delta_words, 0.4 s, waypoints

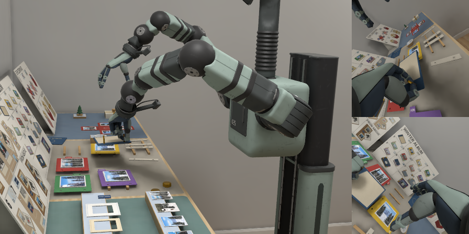R -200 221 1649, 0 100 0, -98 0 -22, 81, tips 13 -10 103, 18 89 104, 3 90 105, -11 90 102. L -156 377 1483, 7 100 7, 61 1 -79, 0, tips 15 -30 90, 16 -43 92, 5 -38 53, -8 -36 47. Base. Camera 469, 1 19 98, 100 -3 0

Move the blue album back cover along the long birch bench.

R away 1 tipaway 0 L left 2 down 30 near 3 cw 2 open 1t501489495i503511492m500500500r500501500 B500500500
